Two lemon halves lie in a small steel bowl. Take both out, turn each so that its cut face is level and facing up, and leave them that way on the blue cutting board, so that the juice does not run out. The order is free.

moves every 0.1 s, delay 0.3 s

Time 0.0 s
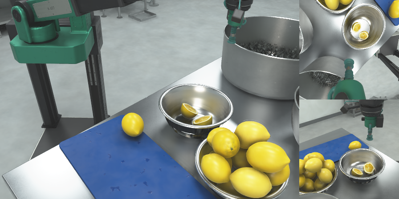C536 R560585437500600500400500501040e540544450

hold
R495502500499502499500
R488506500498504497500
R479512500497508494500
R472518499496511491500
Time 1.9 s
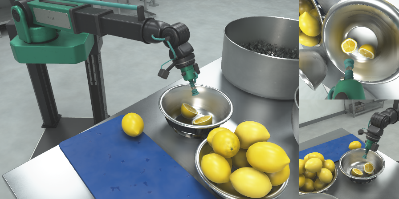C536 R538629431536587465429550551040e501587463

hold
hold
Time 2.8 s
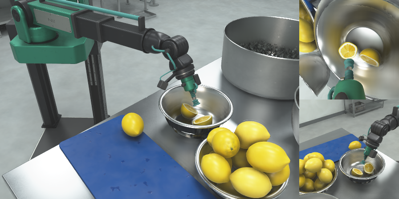C536 R539637429538584461435554554040e501597463

R504511495
R503508496
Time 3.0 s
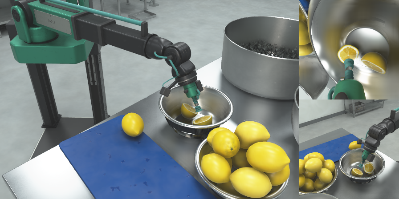C536 R542642426538584461435554554040e503601460

hold
R501503499
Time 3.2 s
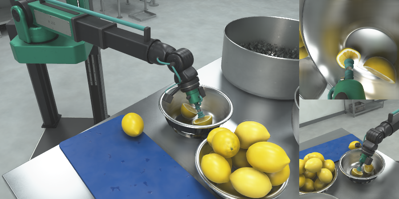C536 R543645425538584462435554554040e505604458

hold
hold
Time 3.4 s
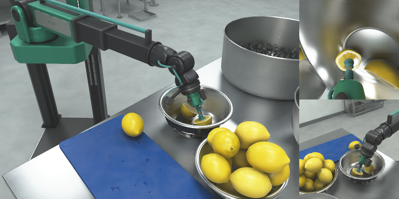C536 R544647424538584462435554554000e506605458

R500493500
R499482500
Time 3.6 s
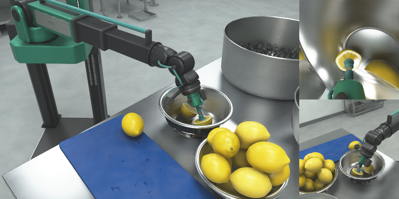C536 R544647424538584462435554554000e506606457

R498467501502500502500
R496455502504500505500
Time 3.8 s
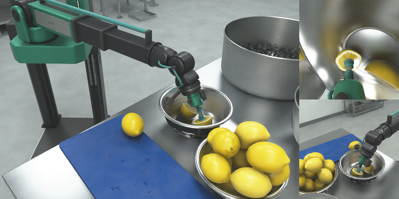C536 R544647424538584462435554554000e506606457

R491448502505500507500
R483449500506500508500
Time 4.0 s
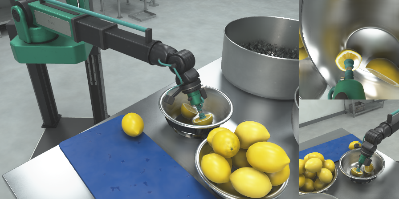C536 R544644424538584462435554554000e506603457

R469459498506500508500
R457470495506500508500
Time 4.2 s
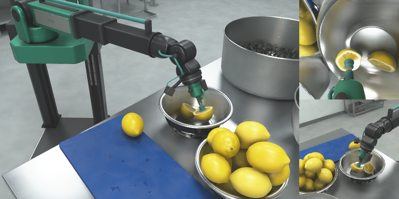C536 R543635424535586464433550555000e507594457

R449485494506500508500
R445494493506500508500
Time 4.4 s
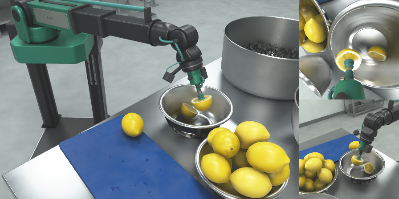C536 R540624424530590467431544557000e506584455

R443499493506500508500
R444499493506500508500
